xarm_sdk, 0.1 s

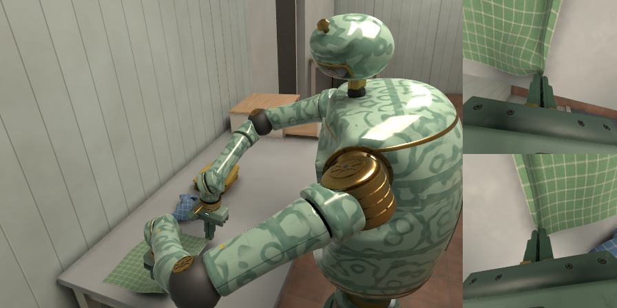R 492 -62 827, 15 0 -99, 98 -16 15, 2. L 528 177 830, 14 -5 -99, -97 19 -15, 2. Base. Camera 95 775 1558, 30 -85 -43, -95 -28 -9
right.set_servo_cartesian([492.2, -61.7, 826.8, 171.6, -1.2, 81.0])
right.set_gripper_position(19)
left.set_servo_cartesian([528.3, 177.4, 830.4, -171.4, -1.0, -101.1])
left.set_gripper_position(17)
base.move(0.0, 0.0, 0.0)

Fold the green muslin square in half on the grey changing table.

right.set_servo_cartesian([464.4, -56.1, 830.4, 170.0, -1.5, 81.1])
right.set_gripper_position(0)
left.set_servo_cartesian([500.2, 181.1, 832.5, -169.4, -1.1, -101.1])
left.set_gripper_position(0)
base.move(-0.1, 0.2, 0.0)
